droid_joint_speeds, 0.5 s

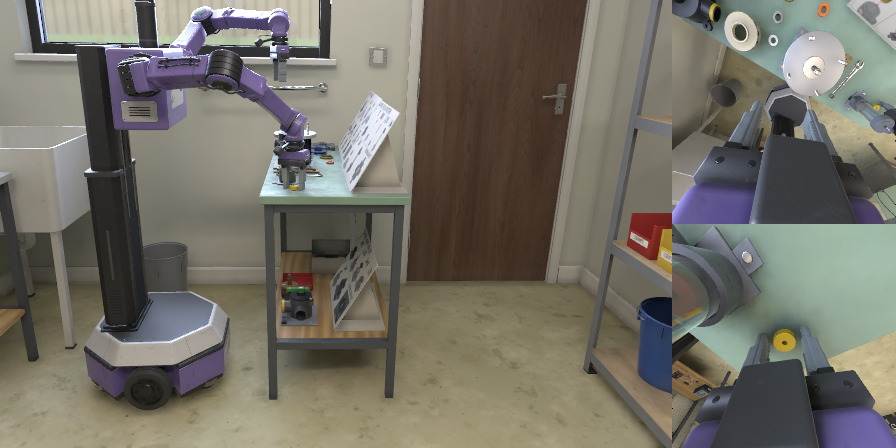R joints 100 29 53 90 -61 -69 7, 521 -146 795, 0 0 -100, 92 -39 0, 46. L joints 157 48 34 102 95 105 -164, 470 300 1117, 0 0 -100, 31 -95 0, 60. Torso joints 731. Base. Camera 511 -1913 1248, 8 95 -32, 100 -8 2

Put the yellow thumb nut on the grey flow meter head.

[0.01, 0.00, 0.01, 0.00, 0.02, -0.02, -0.02, 1.00, 0.00, 0.00, 0.00, 0.00, 0.00, 0.00, 0.00, 0.36, 0.000, 0.000, 0.000, 0.000]
